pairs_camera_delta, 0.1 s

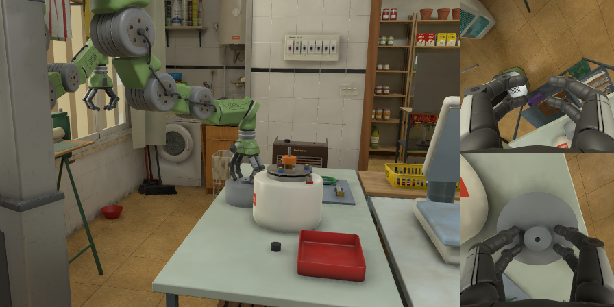R 57 90 1535, -1 98 21, -79 -14 60, 56, tips 18 -36 146, 18 36 146, -18 36 147, -18 -36 146. L -523 -174 1703, -1 98 21, 76 -13 63, 30, tips 18 23 131, 18 -23 131, -18 -23 131, -18 23 131. Base. Camera 503, 1 -98 -21

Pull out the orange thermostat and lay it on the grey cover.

R: position x=+1 y=-15 z=-4 grip=-1 thumb thumb_x=+0 thumb_y=+0 thumb_z=+0 index index_x=+0 index_y=+0 index_z=+0 middle middle_x=+0 middle_y=+0 middle_z=+0 ring ring_x=+0 ring_y=+0 ring_z=+0 | L: position x=+0 y=+0 z=+0 grip=-1 thumb thumb_x=+0 thumb_y=+0 thumb_z=+0 index index_x=+0 index_y=+0 index_z=+0 middle middle_x=+0 middle_y=+0 middle_z=+0 ring ring_x=+0 ring_y=+0 ring_z=+0 | base forward=+0 left=+0 turn_left=+0.0
